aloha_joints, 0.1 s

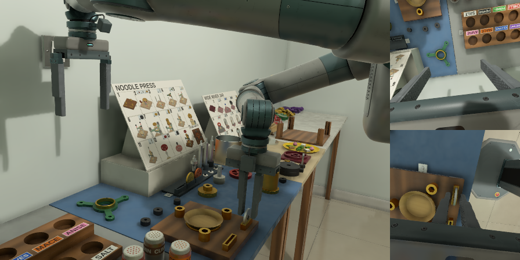R joints 67 10 -99 120 63 -91 25, 365 46 62, 0 1 -100, -100 4 0, 24. L joints 97 28 -92 66 -85 93 -144, 753 227 312, 0 0 -100, 4 100 0, 128. Torso joints 791. Base. Camera 151 808 449, 44 -87 -22, -89 -46 5
[1.691, 0.482, -1.613, 1.153, -1.484, 1.619, -2.510, 1.00, 1.163, 0.168, -1.731, 2.099, 1.103, -1.581, 0.428, 0.19, 0.791, 0.000, 0.000, 0.000]

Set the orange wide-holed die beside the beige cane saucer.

[1.691, 0.482, -1.613, 1.153, -1.484, 1.619, -2.510, 1.00, 1.171, 0.167, -1.723, 2.108, 1.115, -1.588, 0.434, 0.19, 0.792, 0.000, 0.000, 0.000]
